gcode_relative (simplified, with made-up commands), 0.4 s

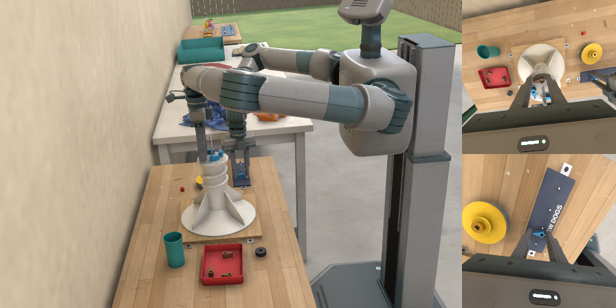R 482 -254 27, 0 0 -100, -97 -23 0, 39. L 604 43 259, 0 0 -100, -1 -100 0, 39. Base. Camera 495 1434 869, 1 -91 -41, -100 2 -8

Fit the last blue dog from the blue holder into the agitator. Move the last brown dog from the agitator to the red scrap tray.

T1 G91 G1 X0.0 Y0.0 Z0.0 A0.0 B0.0 C0.0 S28.8
T2 G91 G1 X0.2 Y-0.6 Z0.3 A0.0 B0.0 C0.0 S28.8
